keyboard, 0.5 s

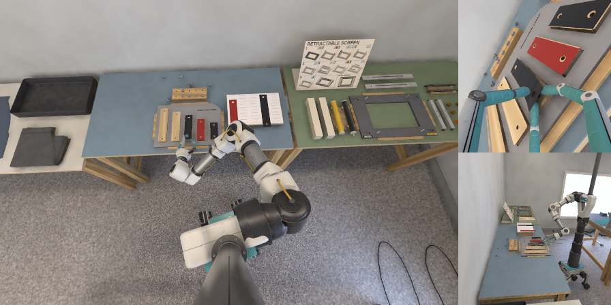R -252 1096 515, -2 50 86, 5 86 -50, 21, tips 0 -16 199, 16 9 200, -15 8 199. Base. Camera 1135, 0 93 36, 100 0 0

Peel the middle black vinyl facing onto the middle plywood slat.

> d1 s36 x1 index -2 -1 0
